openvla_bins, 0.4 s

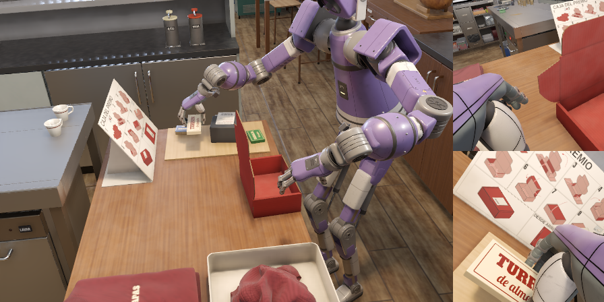R -136 -116 1811, 5 82 57, -100 7 -1, 52, tips 16 10 125, 21 76 125, 4 77 125, -13 77 121. L 214 87 1241, 6 56 83, 100 -4 -4, 96, tips 15 12 123, 21 -106 124, 4 -106 126, -13 -107 122. Base. Camera 1764, -6 -86 -52

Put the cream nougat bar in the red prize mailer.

180 138 106 128 126 127 98 128 128 128 128 128 128 128 128 128 128 128 128 128 128 128 128 128 128 255 128 128 128 128 128 128 128 128 128 128 128 128 128 128 128
